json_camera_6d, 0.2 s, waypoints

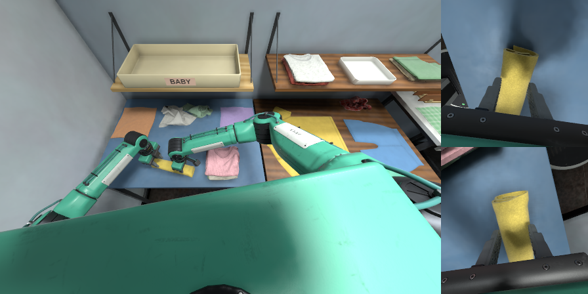R -203 106 796, -10 49 87, -23 84 -50, 45. L -343 79 813, 10 51 85, 22 -85 49, 43. Base. Camera 807, 0 -50 -87
{"right": {"position": [-0.203, 0.106, 0.796], "rotation": [0.969, 0.245, -0.026, -0.226, 0.839, -0.495], "gripper": 0.045}, "left": {"position": [-0.343, 0.079, 0.813], "rotation": [-0.971, -0.140, 0.194, 0.219, -0.846, 0.486], "gripper": 0.043}, "base": [0.000, 0.000, 0.000]}

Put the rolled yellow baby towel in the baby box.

{"right": {"position": [-0.202, 0.108, 0.802], "rotation": [0.969, 0.245, -0.027, -0.226, 0.839, -0.496], "gripper": 0.080}, "left": {"position": [-0.342, 0.082, 0.817], "rotation": [-0.971, -0.140, 0.195, 0.220, -0.846, 0.486], "gripper": 0.080}, "base": [0.000, 0.000, 0.000]}
